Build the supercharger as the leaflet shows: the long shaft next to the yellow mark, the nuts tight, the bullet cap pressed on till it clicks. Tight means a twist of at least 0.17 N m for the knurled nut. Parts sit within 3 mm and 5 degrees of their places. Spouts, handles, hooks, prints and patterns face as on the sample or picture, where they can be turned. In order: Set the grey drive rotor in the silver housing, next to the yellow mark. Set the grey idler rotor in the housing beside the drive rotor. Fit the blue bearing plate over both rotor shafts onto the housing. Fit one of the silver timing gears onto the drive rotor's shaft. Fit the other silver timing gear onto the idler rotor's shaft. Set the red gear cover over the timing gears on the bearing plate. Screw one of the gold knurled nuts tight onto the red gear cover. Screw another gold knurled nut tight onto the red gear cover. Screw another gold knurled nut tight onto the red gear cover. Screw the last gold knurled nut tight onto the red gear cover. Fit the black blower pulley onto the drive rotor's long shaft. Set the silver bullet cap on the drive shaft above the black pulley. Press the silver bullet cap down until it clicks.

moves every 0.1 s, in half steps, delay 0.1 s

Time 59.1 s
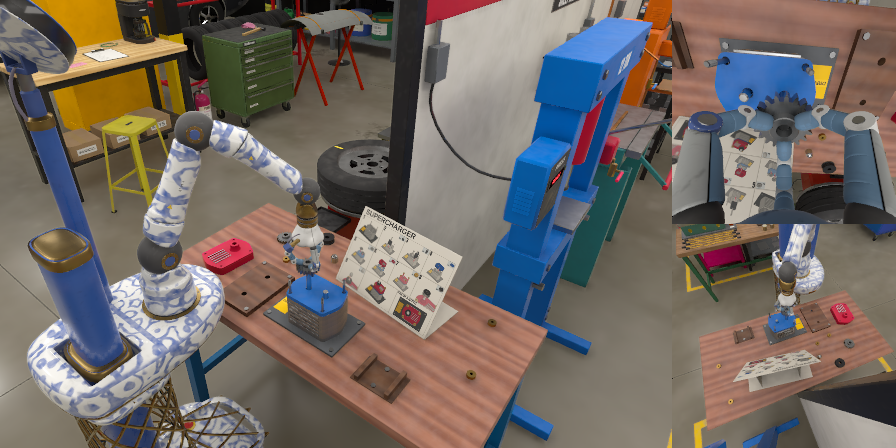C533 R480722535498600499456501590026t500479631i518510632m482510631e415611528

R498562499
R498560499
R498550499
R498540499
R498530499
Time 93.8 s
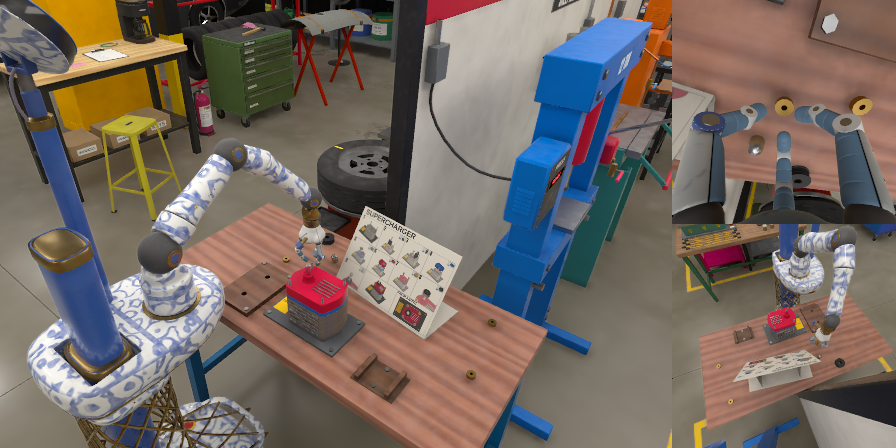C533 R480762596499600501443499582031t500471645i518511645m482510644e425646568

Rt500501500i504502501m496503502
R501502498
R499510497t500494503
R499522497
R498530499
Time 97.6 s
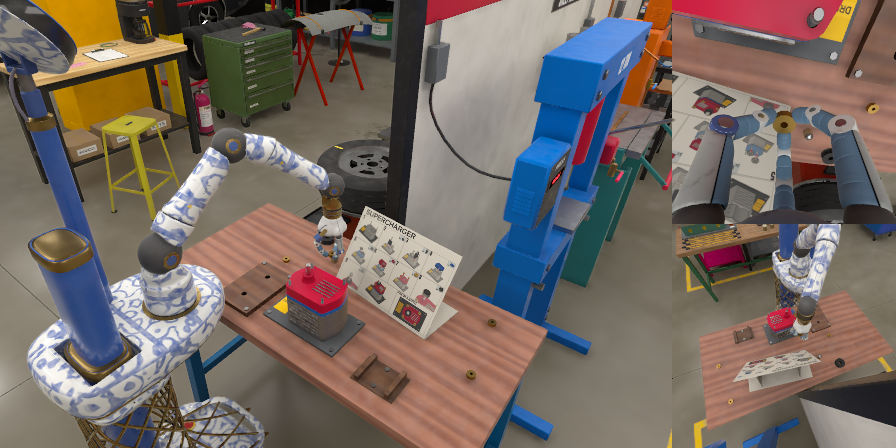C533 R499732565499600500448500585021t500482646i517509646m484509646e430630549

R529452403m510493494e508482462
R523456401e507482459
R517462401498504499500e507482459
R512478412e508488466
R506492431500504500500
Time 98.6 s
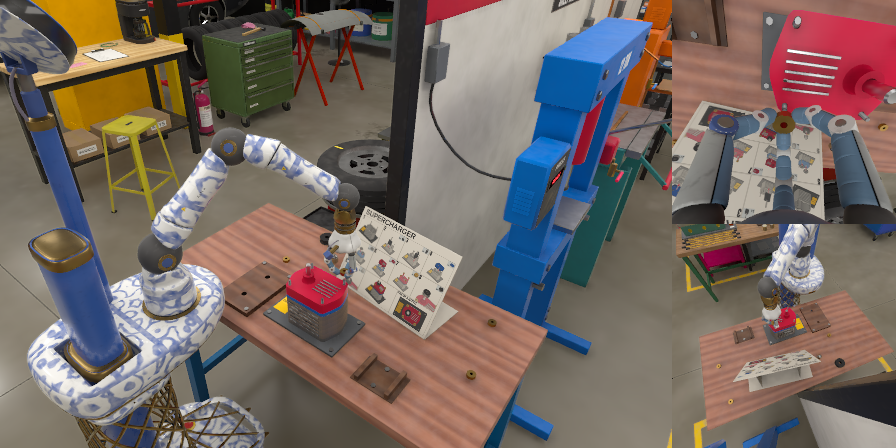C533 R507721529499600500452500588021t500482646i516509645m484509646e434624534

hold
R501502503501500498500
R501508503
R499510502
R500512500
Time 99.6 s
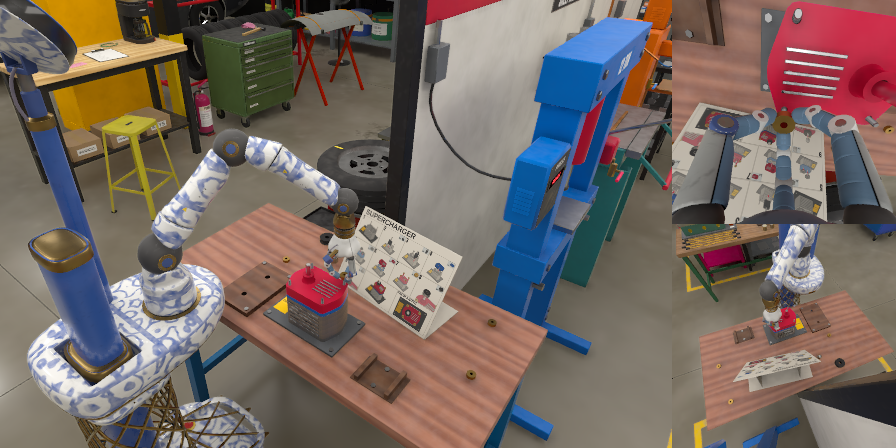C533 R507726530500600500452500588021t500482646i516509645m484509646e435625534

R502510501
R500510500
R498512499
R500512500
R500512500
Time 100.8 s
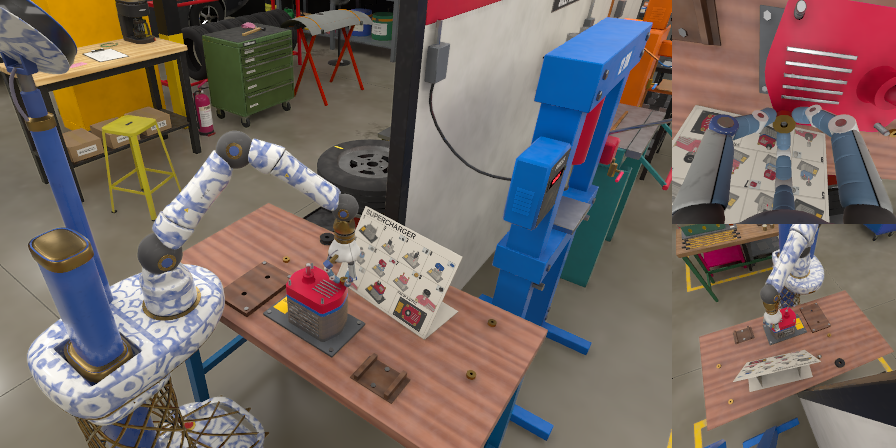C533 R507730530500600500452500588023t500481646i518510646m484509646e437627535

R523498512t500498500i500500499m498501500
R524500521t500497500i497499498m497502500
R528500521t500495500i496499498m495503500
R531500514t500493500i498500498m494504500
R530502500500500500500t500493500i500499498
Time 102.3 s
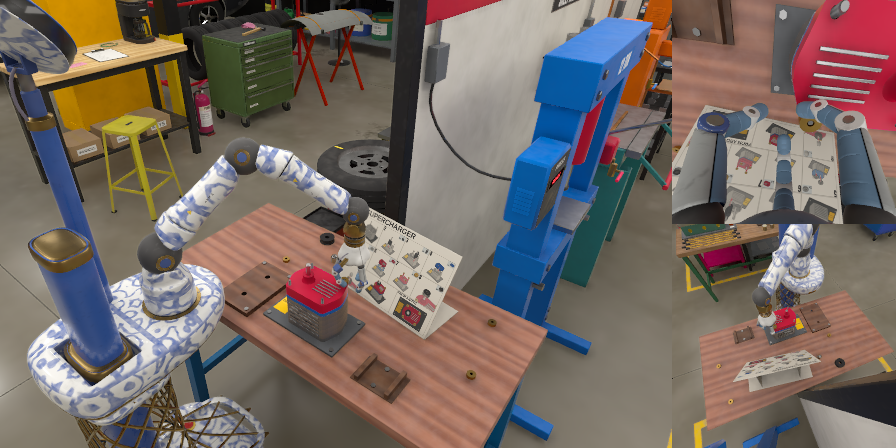C533 R513730526499600501452499588042t500471647i527510646m475514647e442630533

R486500527i505503501
R499500528i496502500
R509500526i493501499
R519500521i492501499
R527500514
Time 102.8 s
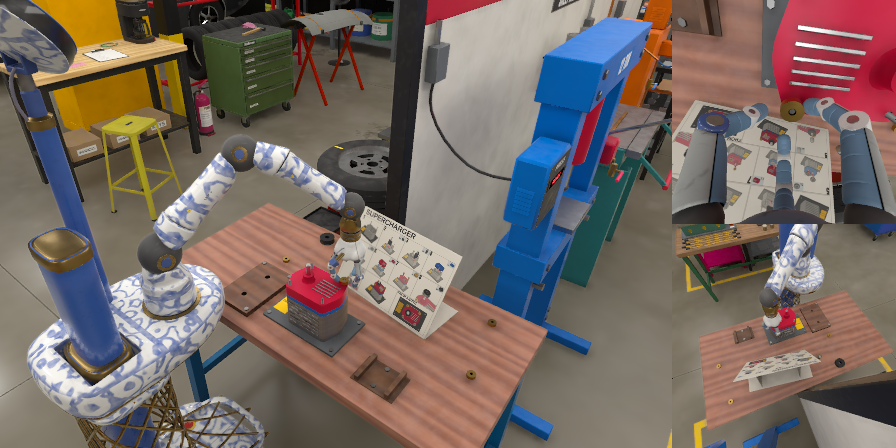C533 R512730533499600501452499588046t500471647i531515648m475514647e439629536

R530502500i493498498
R529500489i493496498
R520500478i494495498
R513500471i496494498
R501500468
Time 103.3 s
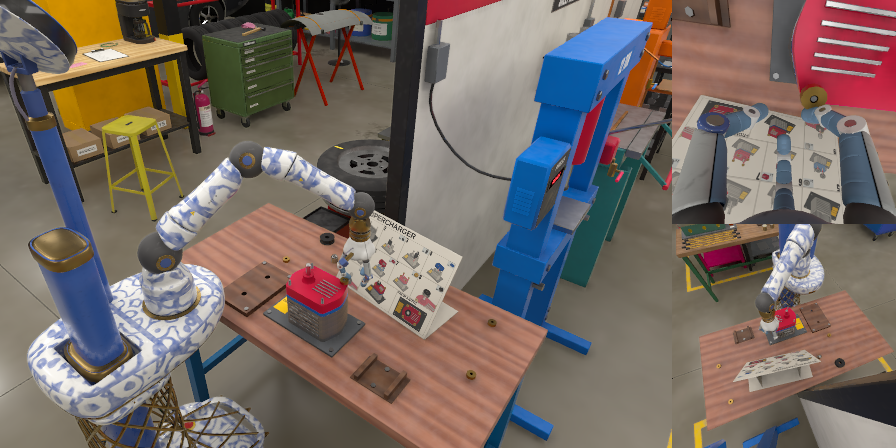C533 R518730532499600501452499588041t500471647i521518646m475514647e444634535

R490502467i502496500
R478502475i506498502e489488500
R472502484i510499503
R468502497i512501504
R470502509i512504504
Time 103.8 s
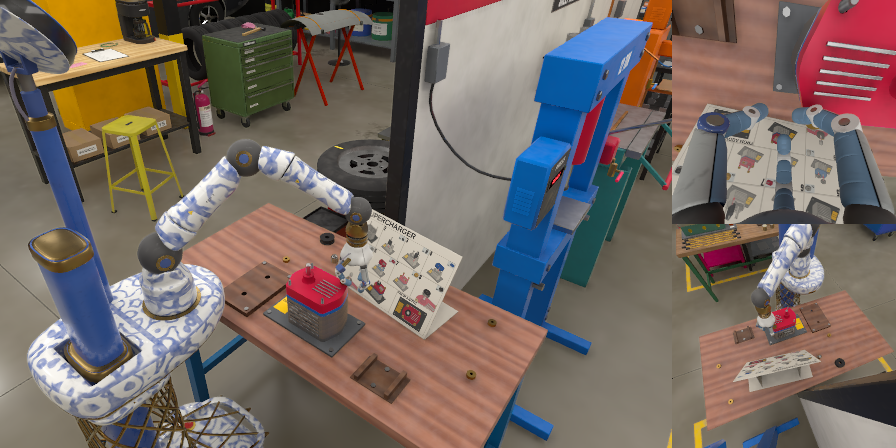C533 R515730526499600501452499588036t500471647i519508644m475514647e443632533

R476502520i510506503
R484502528i507505502
R497500532i504504501
R510500528i501503501
R520500520i496502500
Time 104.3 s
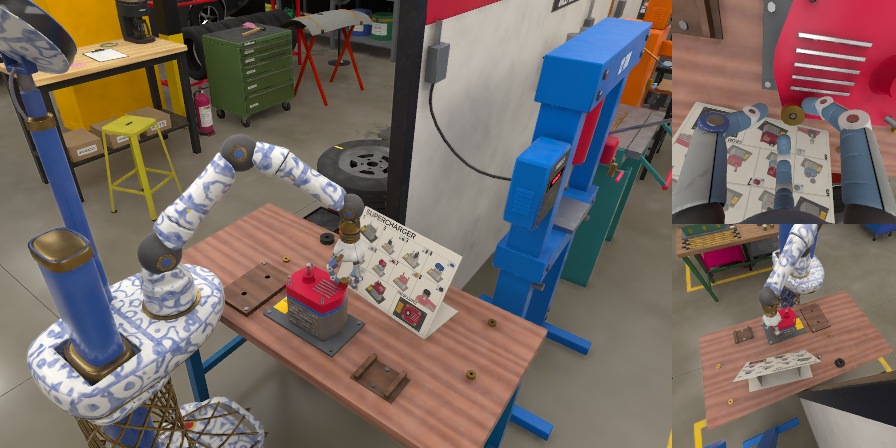C533 R511730532499600501452499588046t500471647i532513648m475514647e439629535

R525500513i493501499
R528500501i491500498
R528500490i491497498
R522500479i491495498
R515500471i494494498
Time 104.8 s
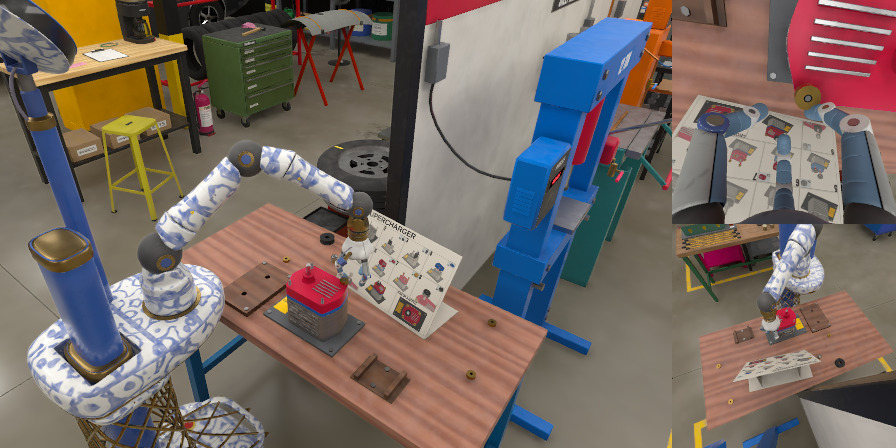C533 R517730533499600501452499588044t500471647i526520647m475514647e443633536

R501500468i496494498
R490502467i502493499
R479502473i506495501
R472502484i509499503
R468502497i511500504
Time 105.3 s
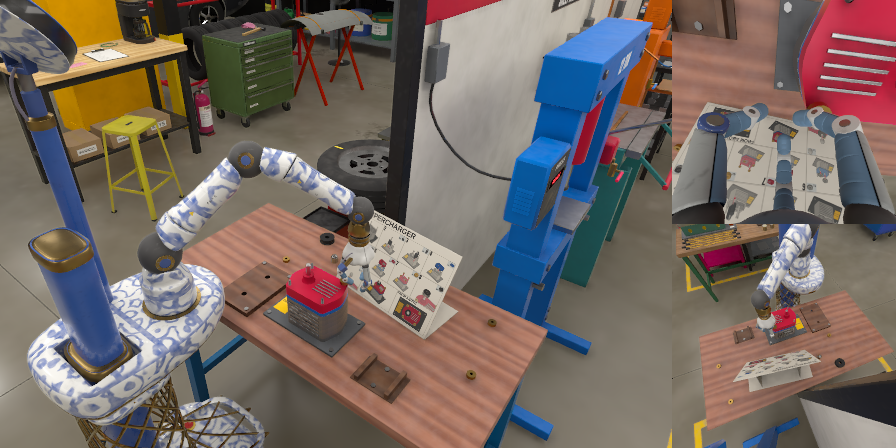C533 R517730526499600501453499588035t500471647i516510643m475514647e444633533

R468502508i512504504
R474502519i511507504
R483502525i510507503
R491500520e494502515
Ri502504501
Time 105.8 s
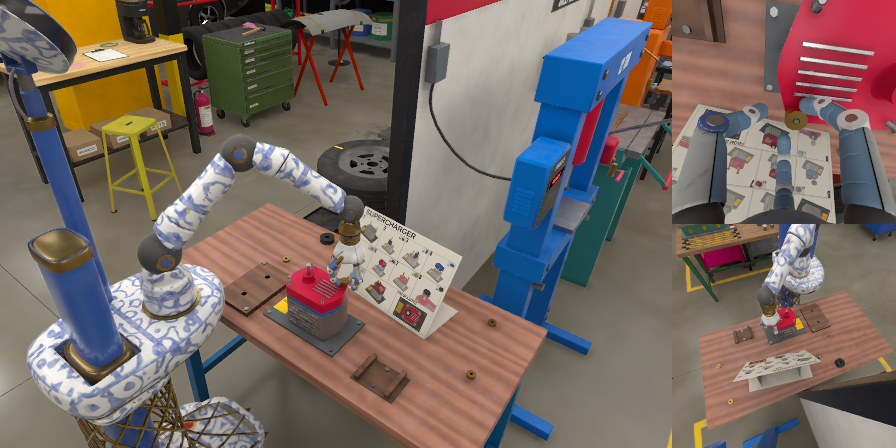C533 R511730530499600501452499588045t500471647i531512647m475514647e440629534

R500500500i495503500
Ri494501499
Ri494500499
Ri496499499
R502500505i496499499
R508500517i496499499
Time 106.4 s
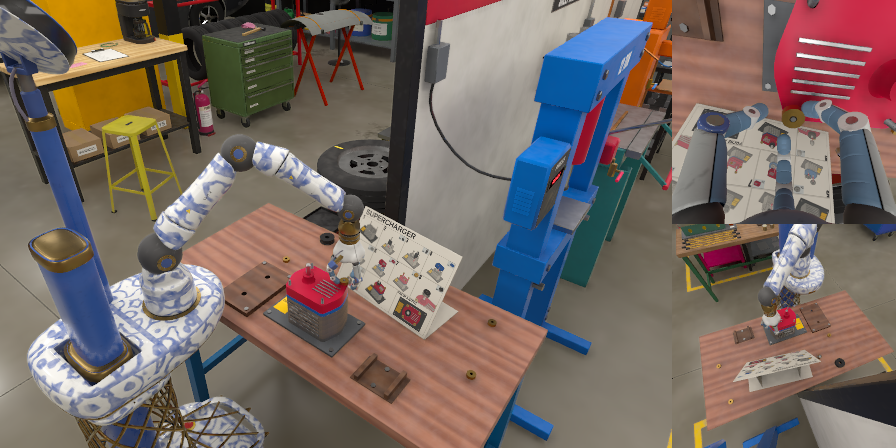C533 R510730530499600501452499588044t500471647i528515647m475514647e439629535

R515500522i495499499
R524500519
R529500508i493498498
R530500496i493496498
R524500484i494495498
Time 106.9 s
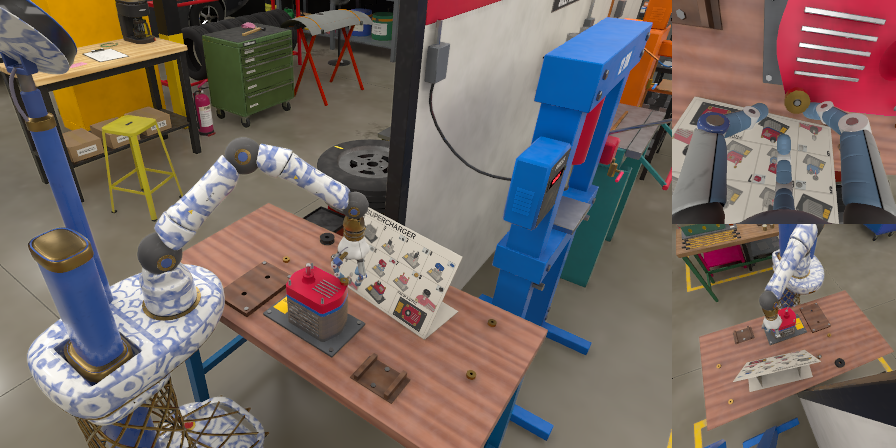C533 R515730534499600501452499588044t500471647i526518647m475514647e442632537

R517498475
R507500468i499495499
R495502467i502496500
R484502471i506497501
R476502481i509499503
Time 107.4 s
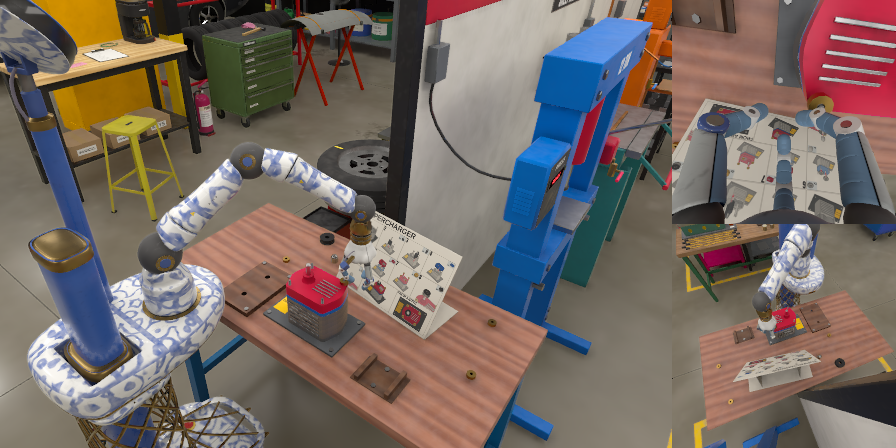C533 R518730528499600501453499588037t500471647i516514644m475514647e445634534

R471502492i511500503
R470502504i511503504
R473500517i510505503
R481500524i508505502
R493498527
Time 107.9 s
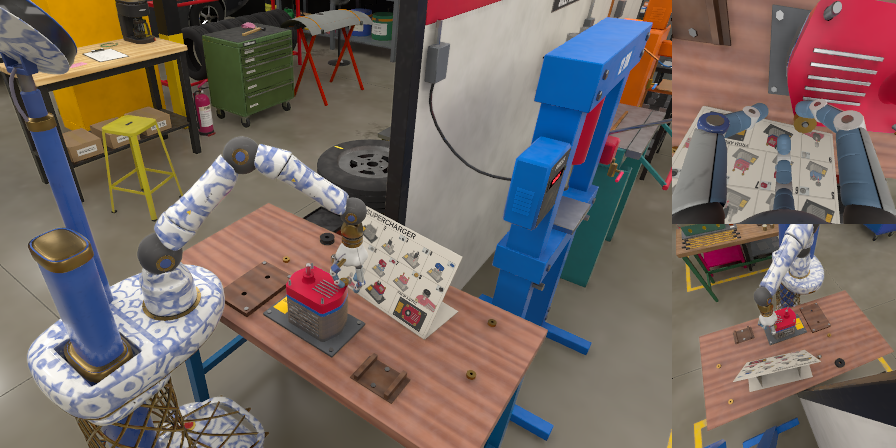C533 R512730527499600501452499588042t500471647i527509647m475514647e440629533

R505500528i501503501
R516500524i497502500
R523500518i494501499e513520515
R527500507i492500499
R530500496i491498498
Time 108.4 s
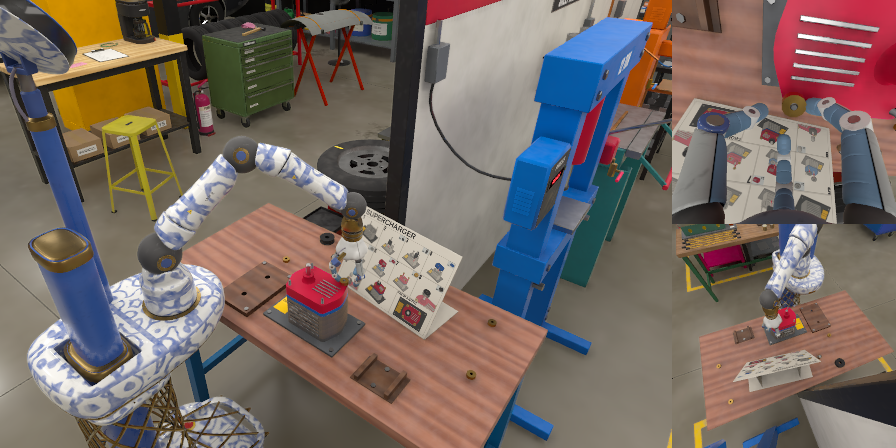C533 R513730533499600501452499588047t500471647i532517648m475514647e441631536

R525500483i492496498
R517498475i494494498
R506500470i496494498
R496502468i499496499
R484502471i503497500
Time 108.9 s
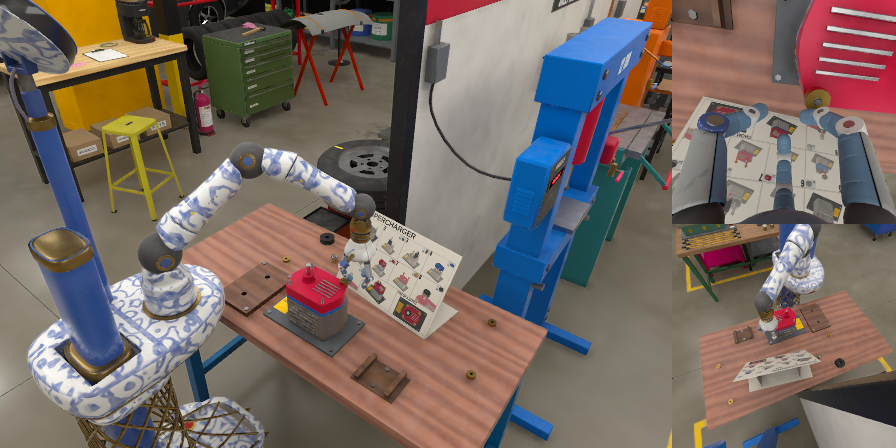C533 R519730530499600501452499588039t500471647i518517645m475514647e445634535

R475502478i507499502
R470502489i510500503
R468502504i513501504
R471502516i515503505
R476502525i518508507
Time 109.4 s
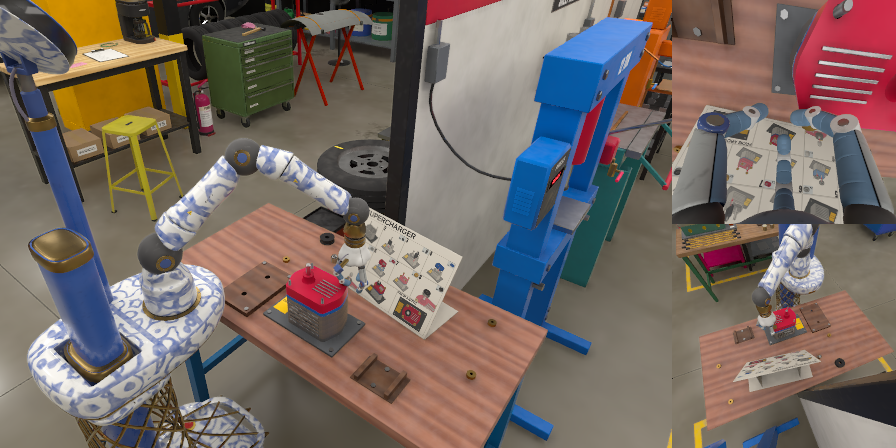C533 R514730526500600501452499588033t500471647i515507642m475514647e441630533

R478502525i517510506
R475504517i510514504
R479502504i501507501
R487502499i496502499
Ri496500499
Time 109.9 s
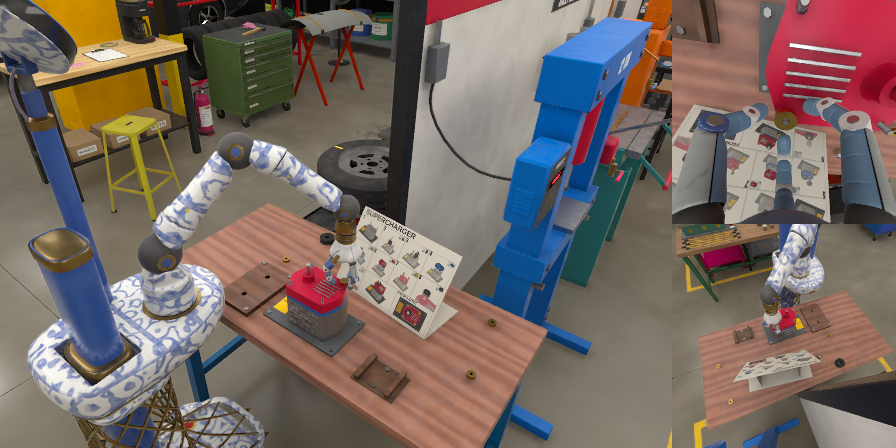C533 R508730530500600501452499588046t500471647i531516648m475514647e437627535

R500502500i496499499
Rt500504500i496498499m503499500
Rt500509500i492495500m507496500
Rt500513500i489493500m511494500
Rt500512500i489493500m511494500
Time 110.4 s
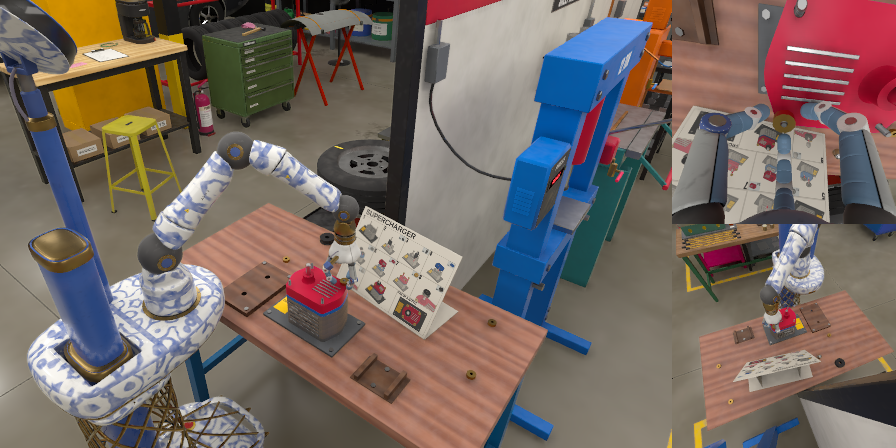C533 R507731530499600501452499588038t500474647i525515647m477513647e437627535

Rt500506499m505497499
Rt500500499i494496499m500499499
Rt500510495i489494494m511493494
Rt500518491i481489488m520488488
Rt500519491i481489488m521488488
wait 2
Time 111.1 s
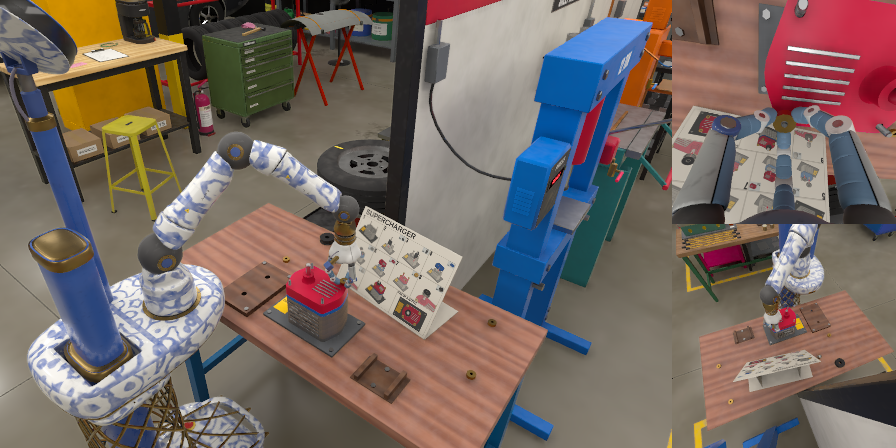C533 R507731530499600501452499588020t500482647i516509647m484509646e437627535

R497498501500524500500i481489488
R497498501500550500500
R497500501500562500500t500519491i479489487m520488488e499510523
R497498501500564500500t500521490i476488485m522486486
R497498501500564500500t500523488i472488483m523483484
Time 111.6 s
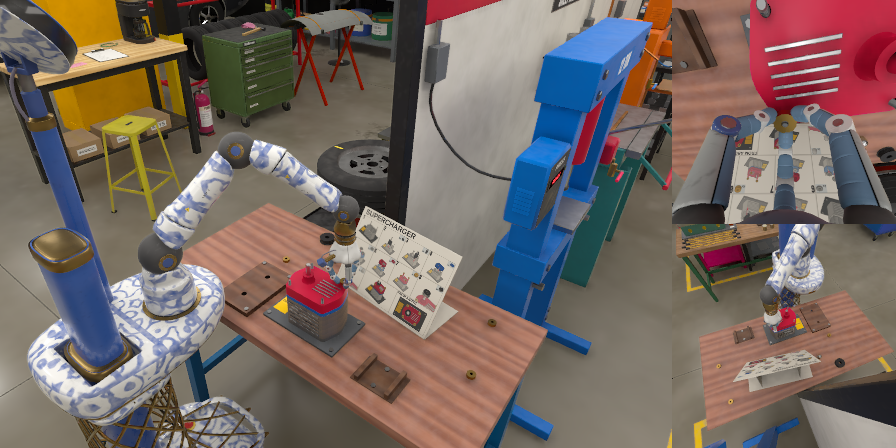C533 R508731530500600501484499599020t500482647i518507647m487511646e437628537

R497498501500562500500t500524487i471489481m523480482
R499498502500552500500i471492482m522478482
R501500503502542501500i470494483m521476482
R501500503502538501500t500522488i470496483m520474482
R501500503500538500500i469497483m519473482
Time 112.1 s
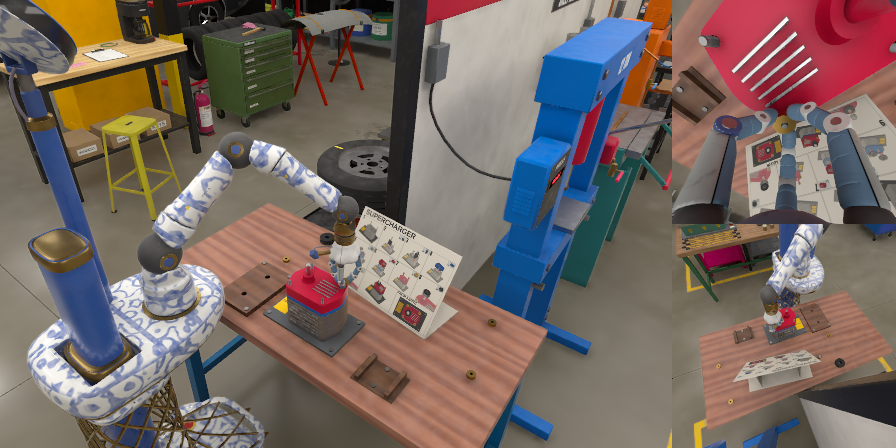C533 R507731530499600501530499595019t500484647i517503646m489514646e437630541

R501500503500538500500e499510517
R501500503500536500500i469499483m518472482
R501500503500536500500
R502500501500536500500i469500484m519472482
R503500499500528500500
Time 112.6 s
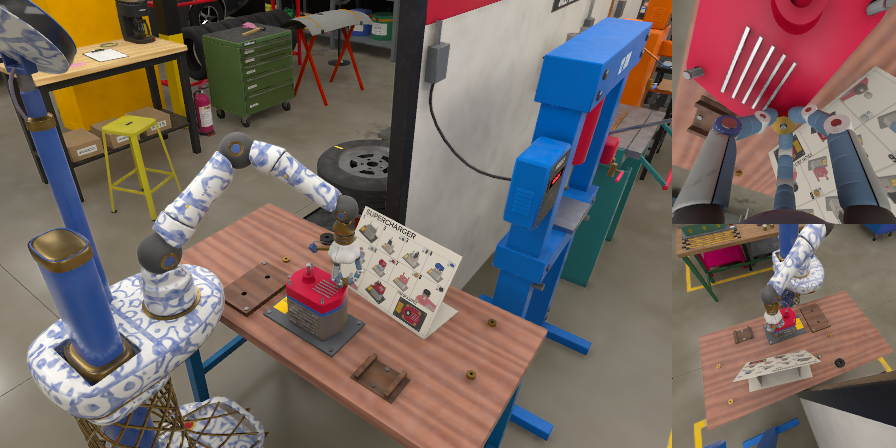C533 R507731530499600500559500581019t500483647i514506646m484511647e436632544

R503500497500518500500
R505500498500514500500i473495485m526477481
R505498498500512500500
R505498498500512500500i474495485m527480480
R505500498501514498500
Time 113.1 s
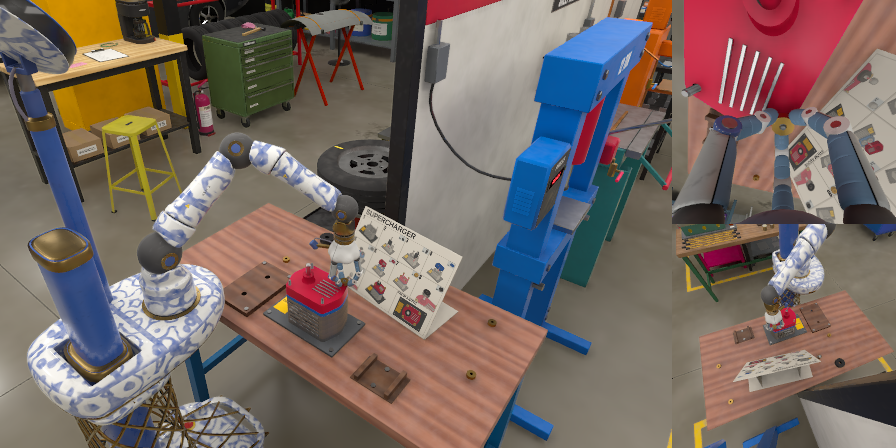C533 R507731530499600500571501571019t500484647i513508646m481508647e436633546

R505500498501524498500
R504498495500532500500
R504498495500536500500
R504500495500536500500m528479480e501512513
R504500495500538500500
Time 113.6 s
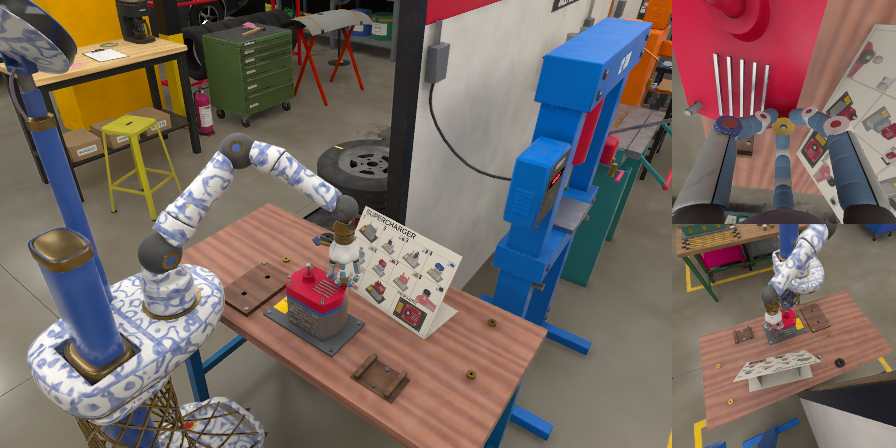C533 R507731530499600501586500552019t500484647i513507646m481509647e436633547

R503498497500538500500
R503498497500538500500
R503500497500536500500i473498485m527477479
R503500497500528500500
R503498497500518500500
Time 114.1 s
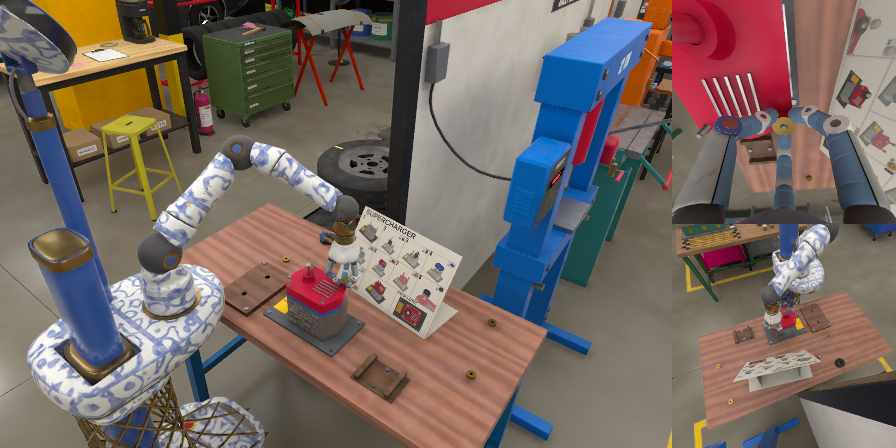C533 R507731530499600501597501523019t500484647i515506646m483511647e436636550

R502498496500514500500
R502500496501514498500i472500485
R503500497501514498500
R503498497500514500500t500521489i472501486m525474479
R503498497500514500500
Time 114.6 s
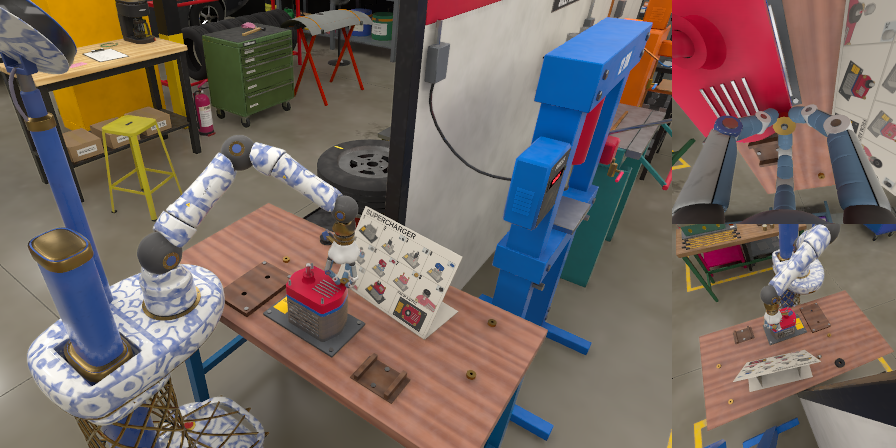C533 R507731530499600501599500511019t500484647i515506646m484512647e436636550

R503500497500514500500
R503498497500514500500i471503486
R503498497500516500500
R503500497498516499500m524473479
R502500496498514499500
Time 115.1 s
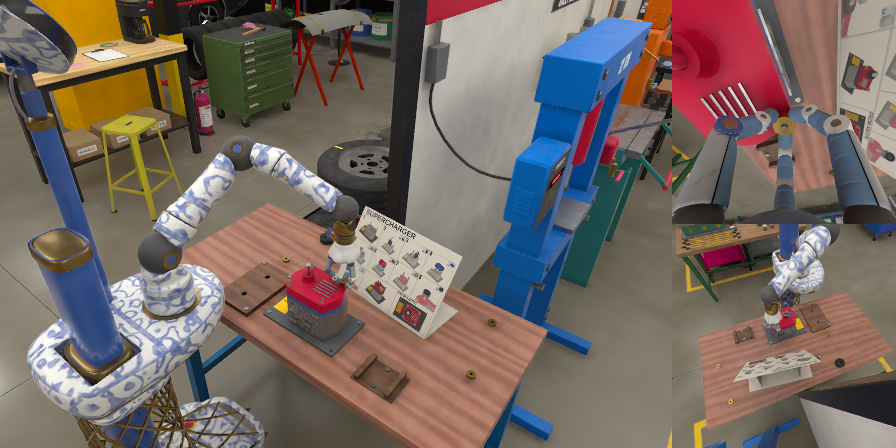C533 R507731530499600501600501500019t500484647i515506646m484512647e436637551

R502498496500514500500
R503498497500514500500e501508507
R501500498500498500500i472503486m524471478
hold
R501500498
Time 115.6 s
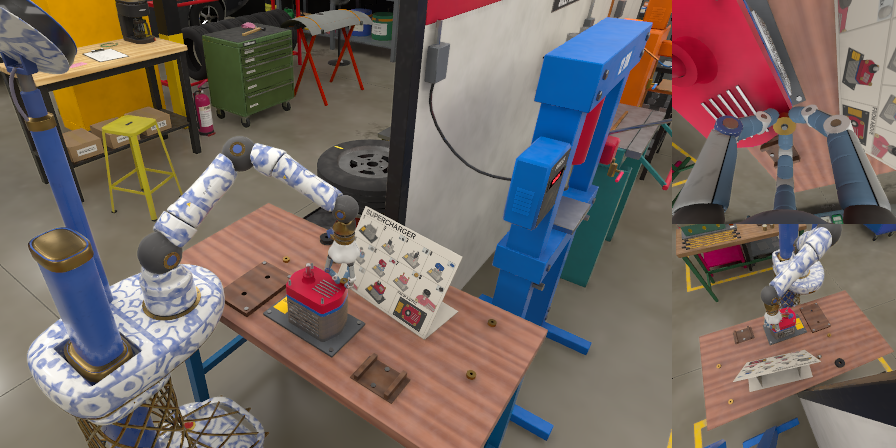C533 R507731530499600501600501497019t500485647i515506646m484512647e436638552

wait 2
R501498498t500515493i481498491m518478486
Rt500504498i494500498m505493497
R501496498t500499500i500501500m499500500
Rt500499500i501502500m499501500
Rt500499500i501502500m498500500
R500498500t500498499i501502499m498501499
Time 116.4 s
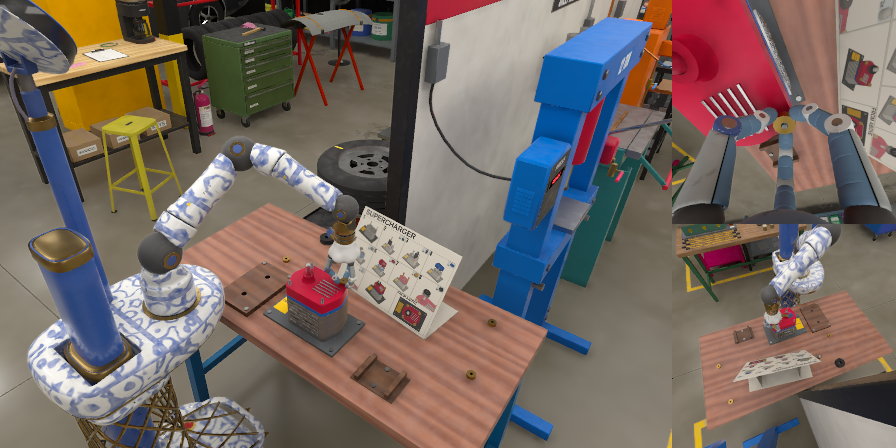C533 R507731530499600501600501496024t500482647i518506647m482513648e436638552

Rt500493499i504505499m495502499
Rt500490499i507508499m493502499
Rt500492500i505506500m495501500
Rt500496500
R500496500m500499500
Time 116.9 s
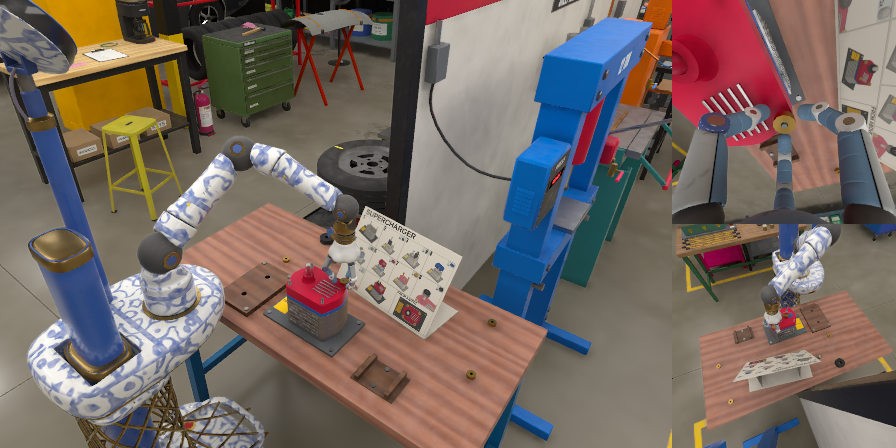C533 R507730530499600501600501496039t500472646i524513646m476515647e436638552

R500484500i500500501
R499470502
R494460513
R491456531
R482466557
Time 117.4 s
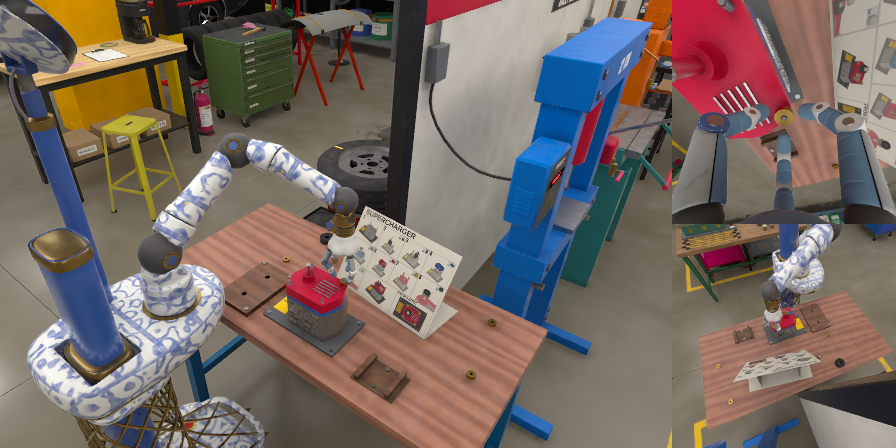C533 R506724532499600501600501496040t500472646i524514647m476514647e433635552

R472480579
R461496594
R457508599500502500500
R454518600
R452526597e453510538
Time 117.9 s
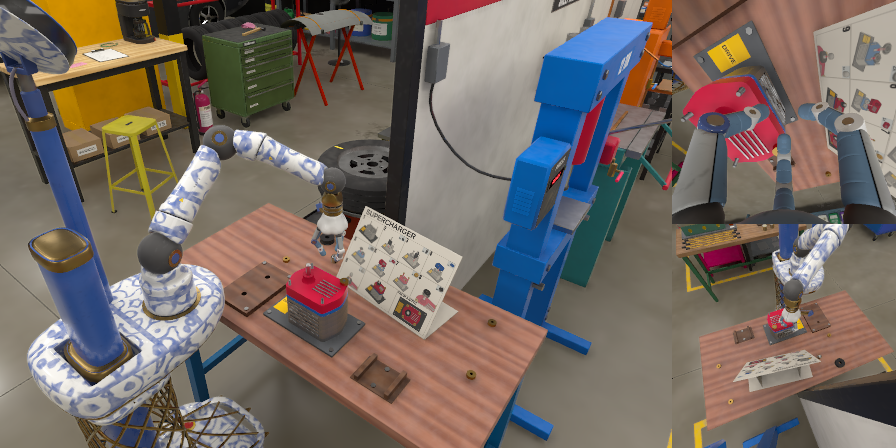C533 R497722554499600500600501495039t500472646i524513647m476514647e422632558

R449530593e453514538
R446534590e454514535
R445538587e457516534
R443540586502502501500e458516532
R442544584e459520530
